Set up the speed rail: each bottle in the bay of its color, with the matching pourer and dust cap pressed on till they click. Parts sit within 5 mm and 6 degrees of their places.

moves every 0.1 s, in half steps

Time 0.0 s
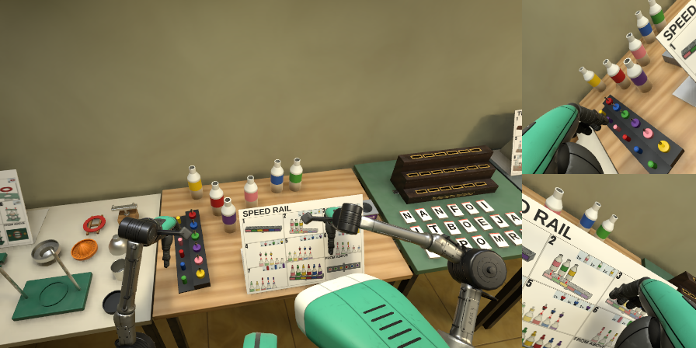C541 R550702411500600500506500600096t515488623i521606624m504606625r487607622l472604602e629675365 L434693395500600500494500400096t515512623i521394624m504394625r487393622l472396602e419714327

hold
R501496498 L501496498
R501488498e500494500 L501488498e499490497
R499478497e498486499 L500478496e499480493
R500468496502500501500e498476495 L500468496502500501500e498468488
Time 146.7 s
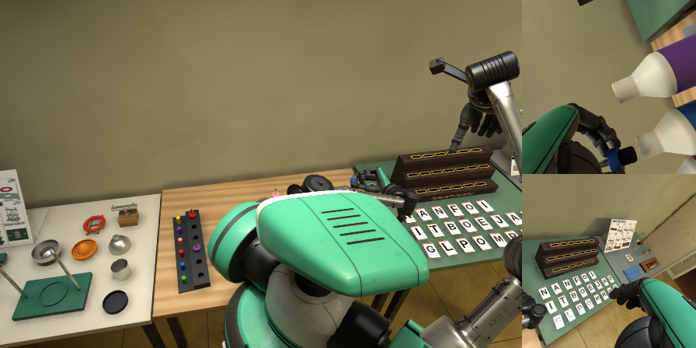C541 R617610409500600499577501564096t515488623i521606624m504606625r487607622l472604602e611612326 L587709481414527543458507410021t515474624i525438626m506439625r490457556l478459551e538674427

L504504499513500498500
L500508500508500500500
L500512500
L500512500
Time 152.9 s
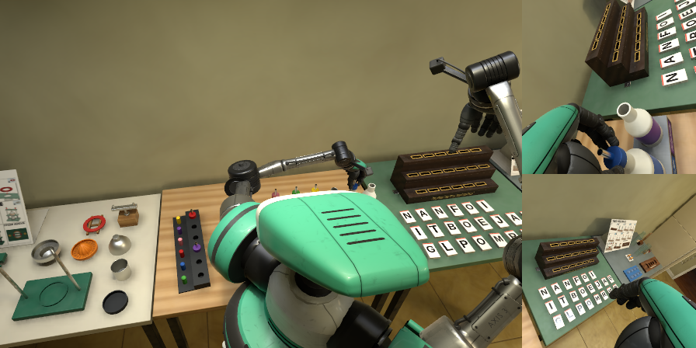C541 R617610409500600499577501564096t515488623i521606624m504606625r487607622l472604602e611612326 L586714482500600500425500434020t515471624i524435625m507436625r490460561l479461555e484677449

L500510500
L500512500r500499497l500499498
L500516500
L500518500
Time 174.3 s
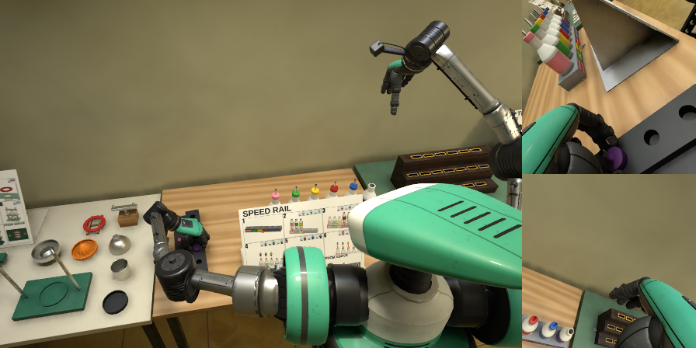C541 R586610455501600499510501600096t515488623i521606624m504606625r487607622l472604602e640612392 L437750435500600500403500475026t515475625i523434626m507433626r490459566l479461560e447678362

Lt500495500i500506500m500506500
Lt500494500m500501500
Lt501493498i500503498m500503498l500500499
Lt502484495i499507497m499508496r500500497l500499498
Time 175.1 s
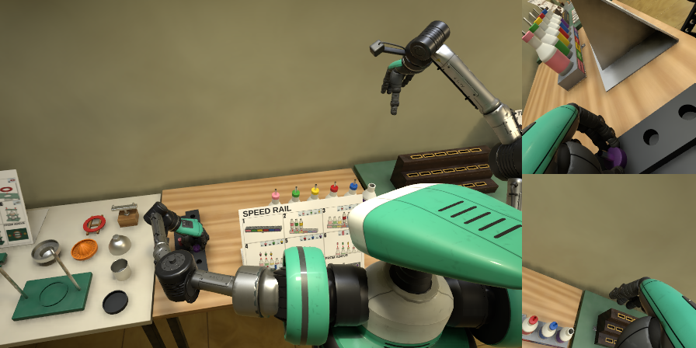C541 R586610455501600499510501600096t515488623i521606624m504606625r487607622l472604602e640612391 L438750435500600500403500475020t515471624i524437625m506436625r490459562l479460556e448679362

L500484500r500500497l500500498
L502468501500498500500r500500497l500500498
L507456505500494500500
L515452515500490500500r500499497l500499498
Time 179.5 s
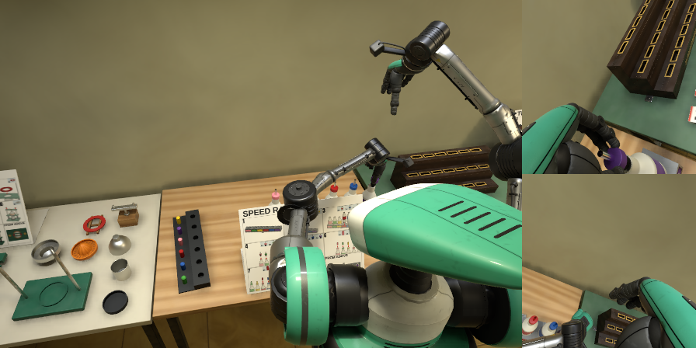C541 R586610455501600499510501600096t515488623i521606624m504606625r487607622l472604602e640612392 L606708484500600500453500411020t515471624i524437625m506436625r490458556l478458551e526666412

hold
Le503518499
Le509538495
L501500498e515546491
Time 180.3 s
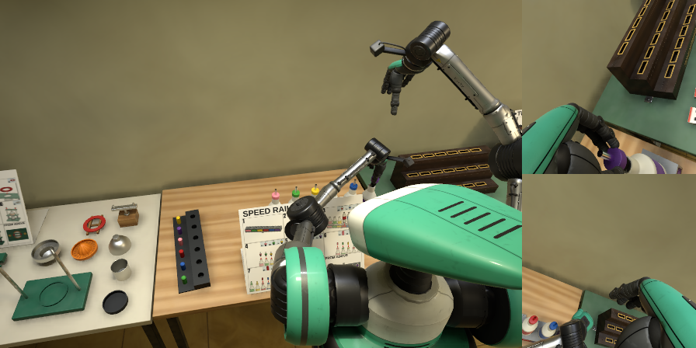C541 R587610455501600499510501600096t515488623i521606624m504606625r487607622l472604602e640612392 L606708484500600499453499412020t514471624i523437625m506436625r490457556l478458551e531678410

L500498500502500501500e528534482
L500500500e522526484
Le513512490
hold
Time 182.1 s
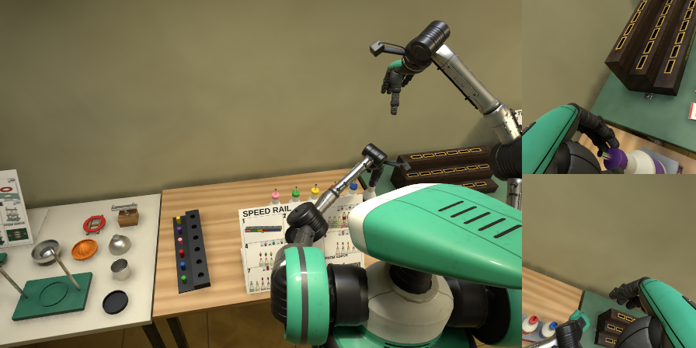C541 R586610455501600499510501600096t515488623i521606624m504606625r487607622l472604602e640612391 L605713484500600500453500412020t514471624i523437625m506436625r490457556l478458551e531683408

L500510500e495498502
L501510498e495498502
L500512500e495498502
L500516500e495498502
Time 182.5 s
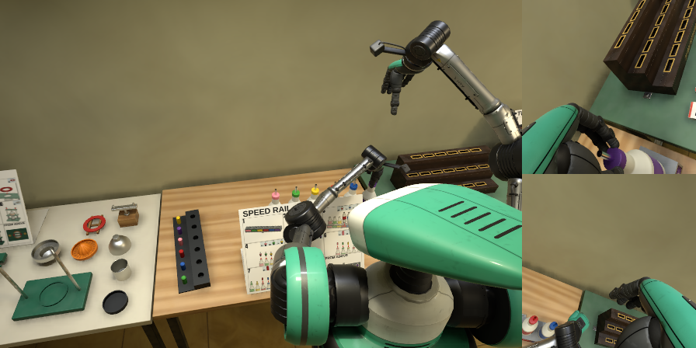C541 R586610455501600499510500600096t515488623i521606624m504606625r487607622l472604602e640612392 L606715484501600501453501412020t514471624i523437625m506436625r490457556l478458551e530682409

L498520499e495500502
L497522501e495502502
L497522501
L499500502
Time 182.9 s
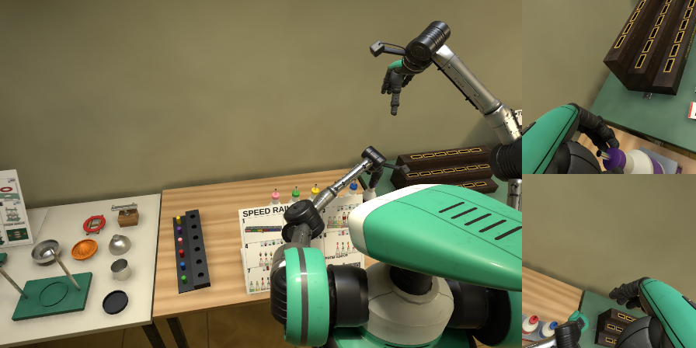C541 R586610454501600500510500600096t515488623i521606624m504606625r487607622l472604602e640612392 L606715484501600501453502412020t514472624i523438625m506436625r490457556l478458551e529681409

Li499512496
hold
hold
hold
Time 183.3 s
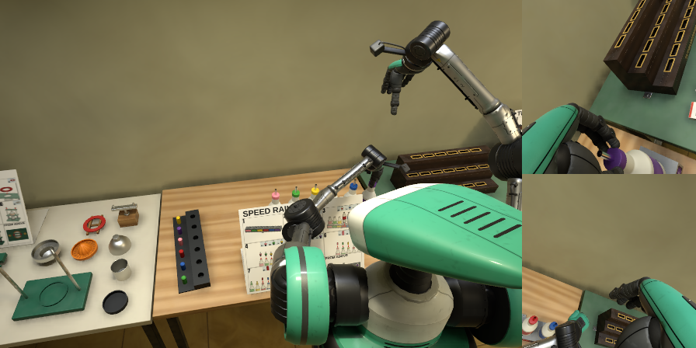C541 R587610455501600499510501600096t515488623i521606624m504606625r487607622l472604602e640612392 L605715485501600501454501411020t514472624i524438625m506436625r490457556l478458551e529681409

hold
L500502500t502487496i499506498m500506497
L500500500t501500500i500501500m500501500
L498498499t500501500i500499500m500499500e495492502
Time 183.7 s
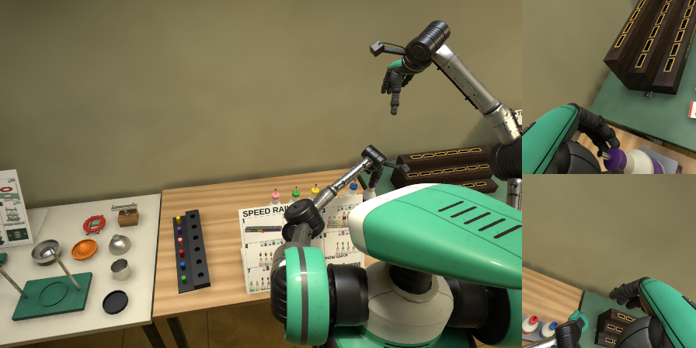C541 R586610455501600499510500600096t515488623i521606624m504606625r487607622l472604602e640612391 L605715485500600501453501411021t514473624i524437625m506436625r490457556l478458551e529681409

L499494497t500501500i500498500m500498500e493486506
L501484498500504500500t500501500i500498500m500498500e492478508
L500470500500506500500t500502500i500497500m500497500e491468511
L494440499500512500500t500507500i500491500m500492500r500500503l500501503e482446516
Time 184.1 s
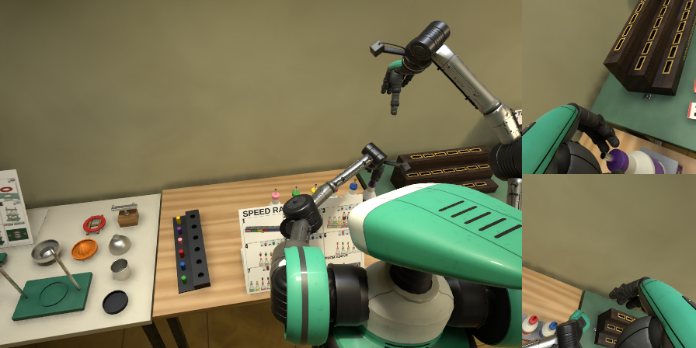C541 R587610455501600499510501600096t515488623i521606624m504606625r487607622l472604602e640612391 L605712484500600501451501413026t514475624i524435625m506433625r490457556l478458551e527676411

L487418494500518500500t501508500i500489500m500491500r500501504e471436516
L466408487500524500500m500493500r500502507l501502506e452446514
L444414478500526500500t501495500i499504500m500504500r500502508l501502507
L421432472504526502500i499504499m500503499r500501506l501501505
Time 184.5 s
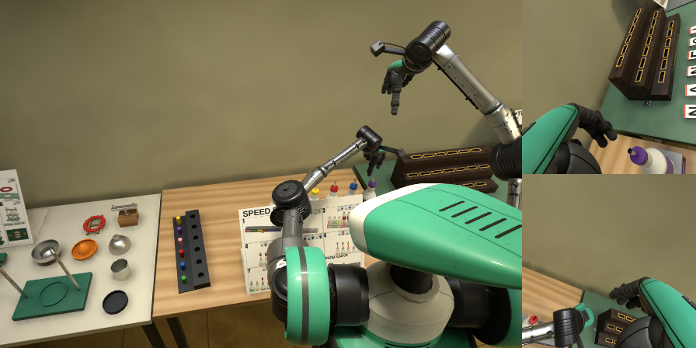C541 R587610455501600499510501600096t515488623i521606624m504606625r487607622l472604602e640612392 L601696483500600501440501420042t515482624i524424626m506425625r490459562l479460556e517666413

L406452470507524503500t501485498i499508499m500506499r500500501l500500501
L395472469509524504500t500498500i500503500m500503500r500500501l500500501
L392484472511526505500t500494499i500503500m500503500r500500499l500499500
L390494476512526507500t499504501i500500501m500500501r500500501l500500501
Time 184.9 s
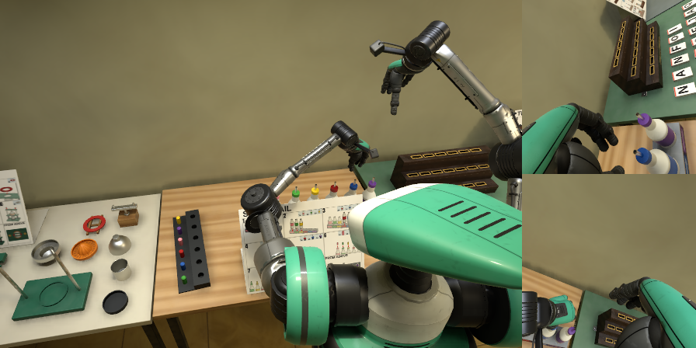C541 R586610455501600499510501600096t515488623i521606624m504606625r487607622l472604602e640612391 L581687476499600508427505432025t516471624i523432625m506431625r490460565l479461559e495669410

L390500478514526508500m500500501
L391508480513524510500e406512456
L389512484511524509500t500502500m500501500e412508452
L388514486508526508500
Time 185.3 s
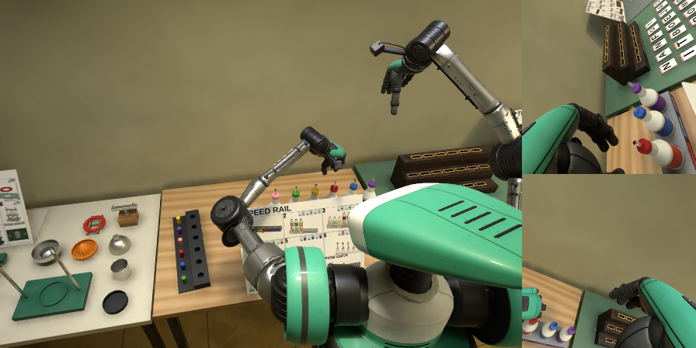C541 R586610455501600499510501600096t515488623i521606624m504606625r487607622l472604602e640611391 L555687471495598521414506449028t515474624i523432626m506431626r490460566l478461560e476671401

L388518486503526508500
L390520487501524507500
L390522487499524506500
L390524487497524507500
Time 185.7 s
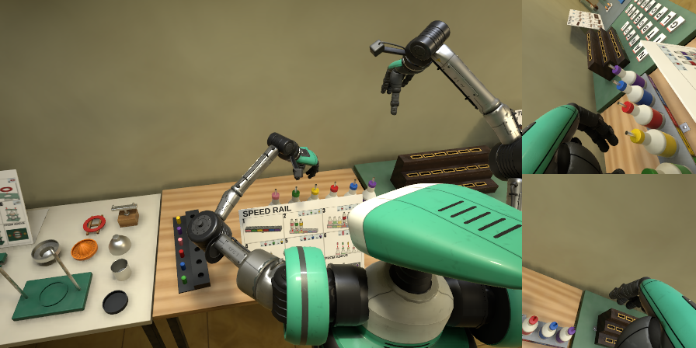C541 R586610455501600499510501600096t515488623i521606624m504606625r487607622l472604602e640612391 L532691468494597524406503466028t515475624i523432626m506432626r490460566l478461560e462674389

L392526487497524507500
L393530486497524507500
L392530483498524505500e464490453
L392530481498524505500e468488458
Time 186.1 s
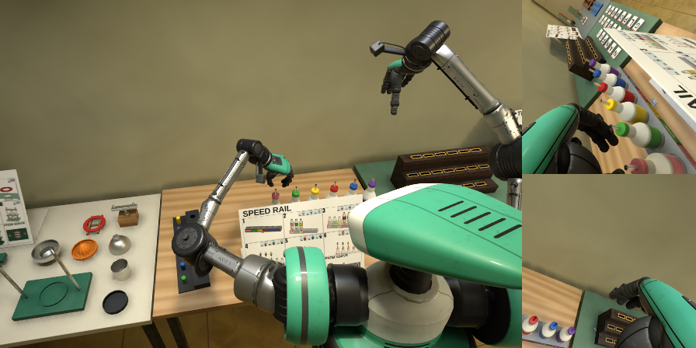C541 R586610455501600499510501600096t515488623i521606624m504606625r487607622l472604602e640612391 L512696464494597523402498481028t515475624i523432626m506432626r490460566l478461560e454673379

L394532478499524506500
L398534475499524508500
L399534471497524507500
L402536466497524507500
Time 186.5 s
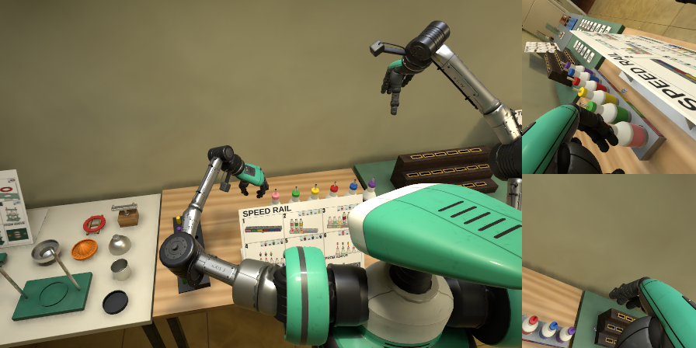C541 R586610455501600499510501600096t515488623i521606624m504606625r487607622l472604602e640612391 L487704458494597524400493501028t515475624i523432626m506432626r490460566l478461560e449672371

L403538462497524507500
L405538458497524507500
L409538453496524505500
L411540448491524505500
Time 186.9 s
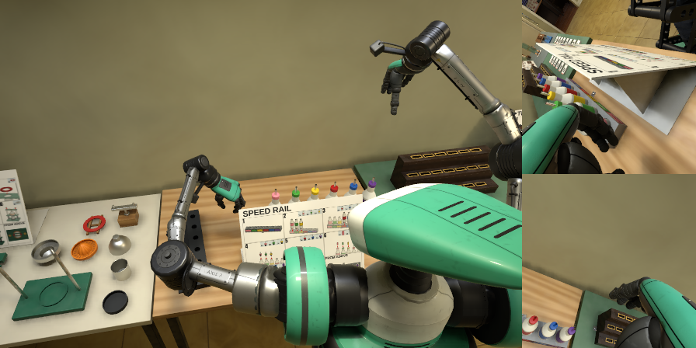C541 R586610455501600499510501600096t515488623i521606624m504606625r487607622l472604602e640612391 L469712449494597523402489517028t515475624i523432626m506432626r490460566l478461560e446670363

L415542445488524503500
L419542440484524502500
L423542436482524501500
L428544431482526501500
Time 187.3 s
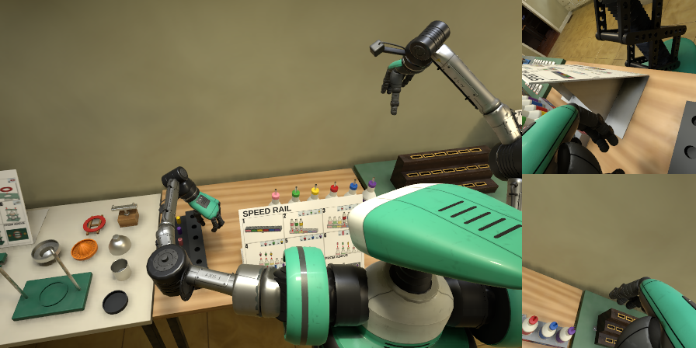C541 R586610455501600499510501600096t515488623i521606624m504606625r487607622l472604602e640612391 L450722434497599514407492537028t515475624i523432626m506432626r490460566l478461560e445670360

L432544426482526501500
L438546423483524499500
L442546422486524498500
L449546423489524500500
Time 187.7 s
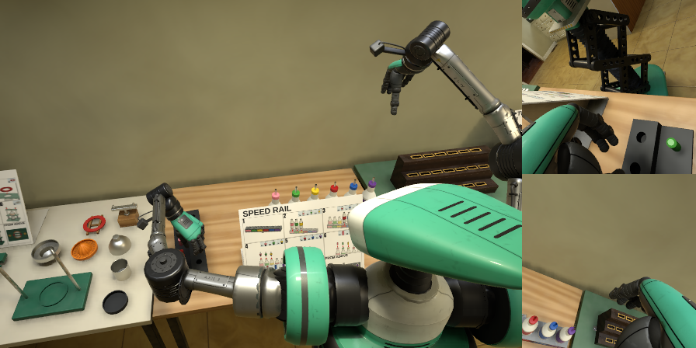C541 R586610455501600499510501600096t515488623i521606624m504606625r487607622l472604602e640612391 L437731417500600503416498554028t515475624i523432626m506432626r490460566l478461560e444669356

L459544430493524501500
L471538448497520501500
L483530469498514499500
L493516486500508500500
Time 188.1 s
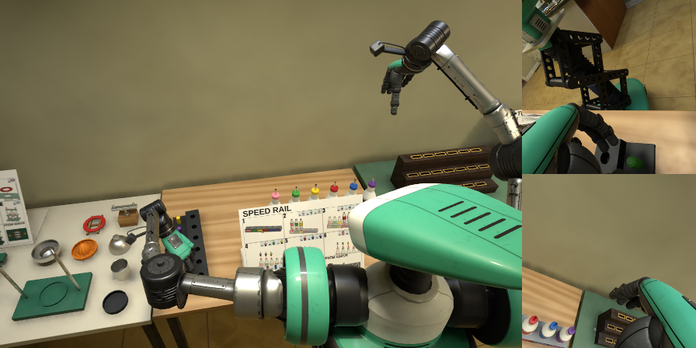C541 R586610455501600499510501600096t515488623i521606624m504606625r487607622l472604602e640612391 L430740406500600500425500566028t515475624i523432626m506432626r490460566l478461560e443668352

L500506496
hold
hold
L500512500497500501500
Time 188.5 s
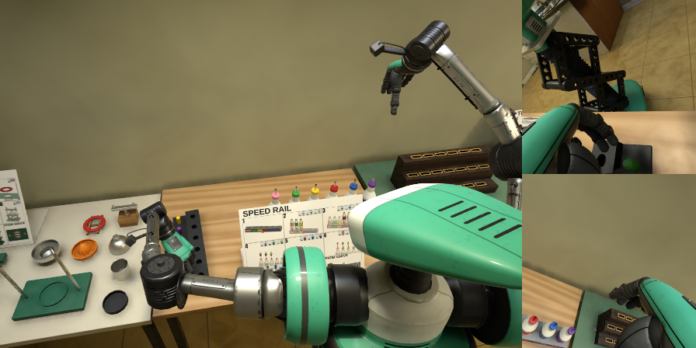C541 R586610455501600499510501600096t515488623i521606624m504606625r487607622l472604602e640612391 L430740405500600500426500567028t515475624i523432626m506432626r490460566l478461560e443668352

L502526501t500497500i500504500m500503500
L502540501t500495500i500506500m500506500
L500544500i500507500
L500538500t500496500i500507499m500506499
